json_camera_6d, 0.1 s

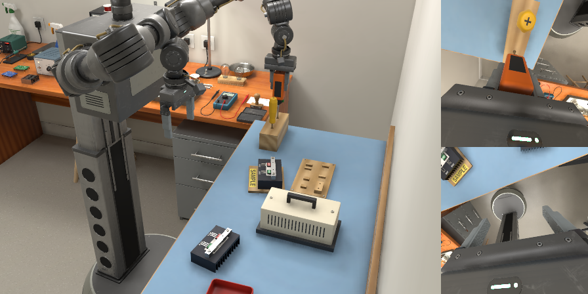R -116 -65 1316, 1 85 52, -45 47 -76, 110. L 224 -231 1772, 2 85 52, -94 -16 30, 42. Base. Camera 941, -1 -85 -52
{"right": {"position": [-0.116, -0.065, 1.316], "rotation": [0.891, 0.227, -0.393, -0.453, 0.474, -0.755], "gripper": 0.110}, "left": {"position": [0.224, -0.231, 1.772], "rotation": [-0.339, 0.497, -0.799, -0.941, -0.164, 0.297], "gripper": 0.042}, "base": [0.000, 0.000, 0.000]}

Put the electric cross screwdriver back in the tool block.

{"right": {"position": [-0.116, -0.064, 1.315], "rotation": [0.891, 0.227, -0.393, -0.453, 0.474, -0.755], "gripper": 0.110}, "left": {"position": [0.225, -0.208, 1.786], "rotation": [-0.338, 0.496, -0.800, -0.941, -0.163, 0.297], "gripper": 0.032}, "base": [0.000, 0.000, 0.000]}
